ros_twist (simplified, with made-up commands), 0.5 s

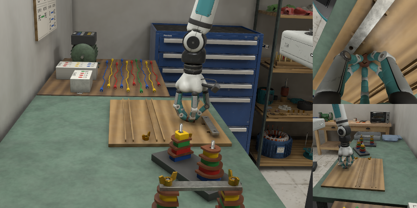R 440 -116 28, 0 0 -100, 97 -25 0, 24, tips 0 -20 145, 22 -7 146, 12 16 145, -12 16 145, -22 -7 146. Base. Camera 671 1071 451, -9 -95 -31, -100 9 4

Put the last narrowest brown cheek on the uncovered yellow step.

twist: {linear: {x: 0.000, y: 0.000, z: 0.013}, angular: {x: 0.00, y: 0.00, z: 0.00}}
gripper: {position: 0.009}
thumb: {thumb_x: 0.000, thumb_y: 0.012, thumb_z: -0.005}
index: {index_x: -0.015, index_y: 0.005, index_z: -0.007}
middle: {middle_x: -0.009, middle_y: -0.011, middle_z: -0.008}
ring: {ring_x: 0.009, ring_y: -0.011, ring_z: -0.008}
little: {little_x: 0.017, little_y: 0.005, little_z: -0.008}
cmd_vel: {linear: {x: 0.000, y: 0.000}, angular: {z: 0.000}}
